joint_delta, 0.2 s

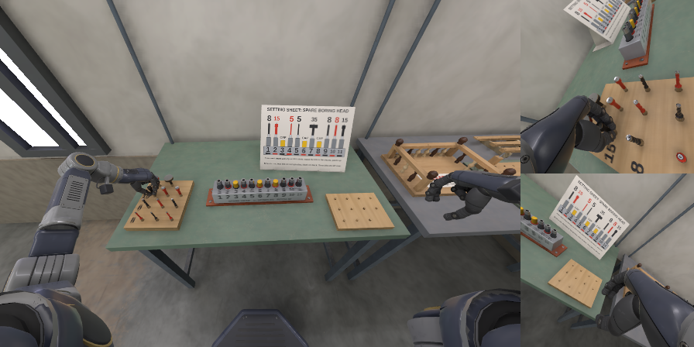R joints 101 71 -51 111 83 -95 1, 349 -442 257, 0 1 -100, 100 0 0, 36, tips 15 21 125, 24 72 126, 7 72 125, -10 40 66, -21 40 59. L joints 58 61 -50 50 77 -82 -69, 553 441 54, 0 0 -100, -69 72 0, 0, tips 16 -39 124, 24 -52 125, 6 -56 125, -9 -41 58, -21 -40 53. Torso joints 612. Base. Head 0 46. Camera 114 0 614, 70 0 -72, 0 -100 0

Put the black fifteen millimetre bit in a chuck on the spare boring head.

R503499501501501499499499t500500500m500500500r500500500l500500500 L508536497526520469539500t499495498i500501500m500505498r499499500l500500499
